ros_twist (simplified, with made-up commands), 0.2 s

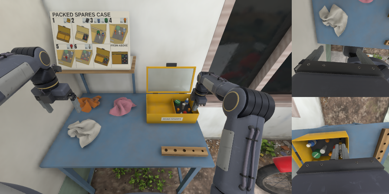R 599 -309 124, 0 0 -100, -100 -1 0, 9. L 411 344 313, 0 0 -100, 1 -100 0, 110. Base. Head 0 41. Camera 57 0 696, 75 0 -66, 0 -100 0

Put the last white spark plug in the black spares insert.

right_twist: {linear: {x: -0.001, y: -0.001, z: -0.055}, angular: {x: 0.00, y: 0.00, z: 0.00}}
right_gripper: {position: 0.007}
left_twist: {linear: {x: 0.000, y: 0.000, z: 0.000}, angular: {x: 0.00, y: 0.00, z: 0.00}}
left_gripper: {position: 0.110}
cmd_vel: {linear: {x: 0.000, y: 0.000}, angular: {z: 0.00}}
head: {pan: 0.00, tilt: 0.00}
